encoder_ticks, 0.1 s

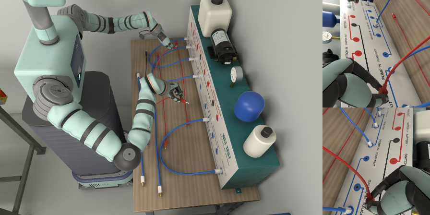R joints 59 49 -55 120 56 -86 35, 506 -104 209, 50 -31 -81, 53 85 0, 1, tips 13 31 104, 13 51 104, 6 38 52. L joints 26 46 -11 121 70 -85 -10, 505 246 207, 53 27 -81, -46 89 -1, 1, tips 13 -30 104, 13 -49 105, 6 -38 52. Torso joints 294. Base. Camera 370 -695 1011, 5 57 -82, 100 -8 0
2714,2603,1424,3414,2687,1072,2443,1,13,31,104,13,51,104,6,38,52,2341,2574,1922,3421,2845,1077,1938,1,13,-30,104,13,-49,105,6,-38,52,294,0,0,2048

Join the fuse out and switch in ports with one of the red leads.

2764,2532,1397,3352,2692,1107,2398,0,14,41,101,15,41,101,6,38,52,2327,2610,1974,3362,2942,1125,1800,0,14,-42,100,15,-35,100,6,-38,52,294,0,0,2048
